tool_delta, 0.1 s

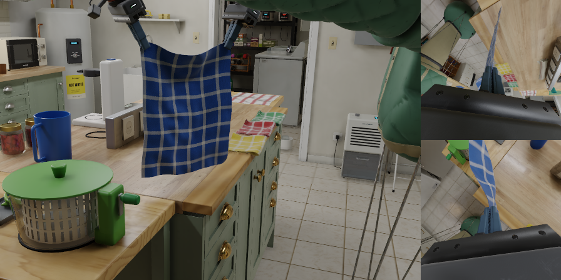R 52 75 1253, -40 88 -26, -55 0 83, 2. L -172 70 1111, 40 88 26, -55 0 84, 2. Base. Camera 1400, 1 28 96, 100 -2 0

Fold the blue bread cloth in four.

R506480501492499513498 L512511491507501512498 B500500500
